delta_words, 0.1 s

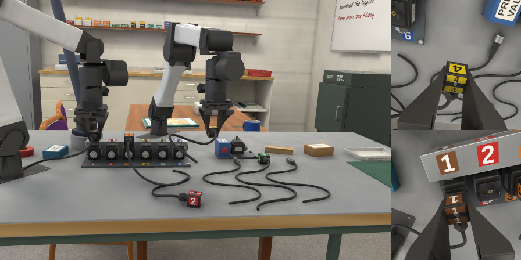R -276 253 999, 0 100 1, 99 0 13, 27. L 57 226 997, 3 100 -6, 99 -2 14, 27. Camera 331, 1 22 97, 100 -4 0

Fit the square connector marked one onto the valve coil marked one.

R down 1 close 10 L right 0 close 10
